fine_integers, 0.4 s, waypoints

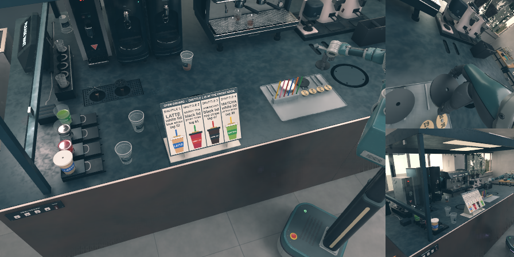R 450 -675 158, 1 0 -100, 19 -98 0, 85, tips 14 -6 125, 24 94 125, 6 94 125, -9 40 58, -21 40 52. Base. Camera 256 1149 1438, 36 -53 -77, -83 -56 0
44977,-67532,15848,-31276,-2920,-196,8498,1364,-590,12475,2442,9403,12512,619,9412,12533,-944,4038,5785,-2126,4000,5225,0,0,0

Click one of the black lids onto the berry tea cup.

47089,-64097,23681,-30904,-5458,-217,7001,1702,4989,12127,2160,6410,12313,613,6945,12153,-1044,4138,5685,-2102,4021,5193,7,9,2
